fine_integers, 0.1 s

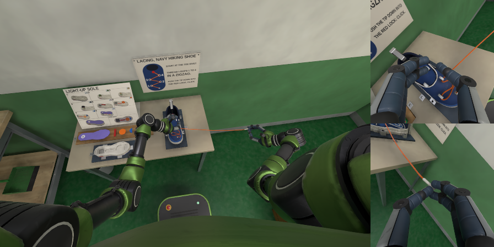R 477 -464 172, 80 41 -43, 60 -55 59, 0, tips 0 -6 144, 12 6 146, -12 0 144. L 595 -24 185, 61 -53 -58, -78 -53 -33, 13, tips 0 16 146, 12 -15 146, -12 -14 146. Base. Head -8 60. Camera 100 -11 1003, 49 -7 -87, -14 -99 0
47701,-46357,17166,21228,14235,15946,0,0,-632,14422,1152,646,14636,-1151,-25,14384,59539,-2447,18527,22588,-14427,13619,1336,0,1594,14584,1151,-1465,14634,-1152,-1439,14630,0,0,0,-1375,10471

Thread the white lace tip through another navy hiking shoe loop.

47148,-48192,17433,21226,14266,15851,0,0,763,13735,1151,-1126,13741,-1152,-804,13987,59603,-2257,18835,22255,-14521,14063,1380,0,1592,14521,1152,-1481,14658,-1151,-1451,14626,-2,3,3,-1366,10471
